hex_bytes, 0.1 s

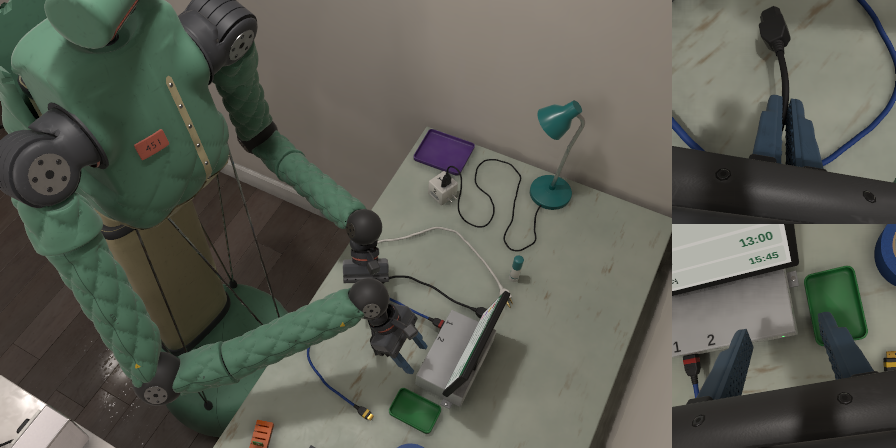R 96 1523 686, 48 83 -28, -50 0 -87, 58. L -10 1593 854, 0 77 -64, -100 0 -1, 6. Camera 1663, -5 82 57, 100 6 0

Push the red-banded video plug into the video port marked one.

8007FF8008008008007827A58258A8800800800FFC
